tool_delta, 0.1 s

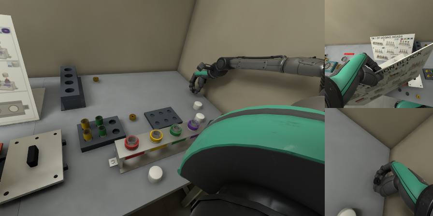R 239 361 623, -1 100 0, -33 0 94, 19, tips 15 29 124, 24 63 125, 6 63 125, -10 41 58, -22 41 52. L -415 -56 15, 29 94 19, 82 -14 -56, 0, tips 15 -37 124, 21 -48 125, 5 -49 123, -13 -47 121, -28 -49 109. Base. Head -52 32. Camera 392, 12 63 77, 98 -18 0

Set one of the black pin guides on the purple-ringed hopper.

R505493474500500496486t502512497i499493498m500494498r499501499l500501498 L500501499t505462480i497531480m499504498r502507496l500500500 B500500500
